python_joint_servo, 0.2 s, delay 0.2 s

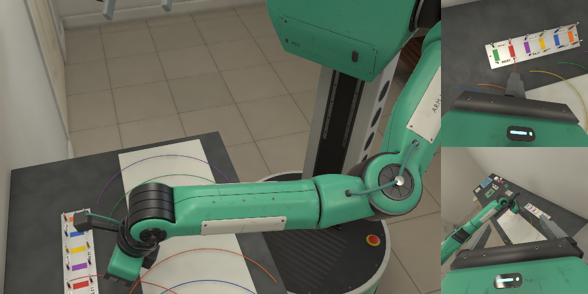R joints 53 62 -17 142 -107 80 54, 477 -227 1238, 74 45 -50, 36 -89 -27, 110. L joints 66 5 -65 57 -116 69 -17, 758 -66 885, 21 -37 -90, -88 -48 -1, 0. Torso joints 656. Camera 1003 358 1621, -58 -44 -68, -60 80 0
right.servo_j([0.934, 1.074, -0.292, 2.485, -1.860, 1.394, 0.940])
right.gripper.move(0.110)
left.servo_j([1.150, 0.082, -1.137, 0.991, -2.020, 1.211, -0.291])
left.gripper.move(0.000)
torso.move(0.656)

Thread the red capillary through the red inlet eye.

left.servo_j([1.166, 0.034, -1.147, 0.931, -2.057, 1.193, -0.197])
